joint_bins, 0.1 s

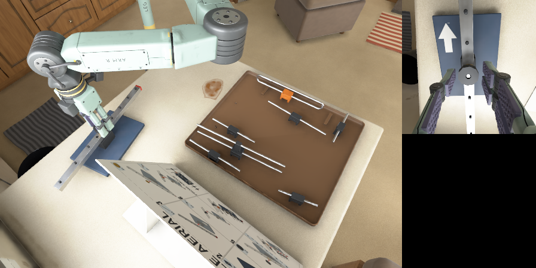R joints -7 93 85 105 86 94 125, 570 -350 98, 0 0 -100, 68 73 0, 44. Torso joints 617. Base. Camera 1043 -150 671, -53 10 -84, 26 97 -4

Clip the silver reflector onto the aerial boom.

128 130 126 128 126 129 128 93 128 128 128 128
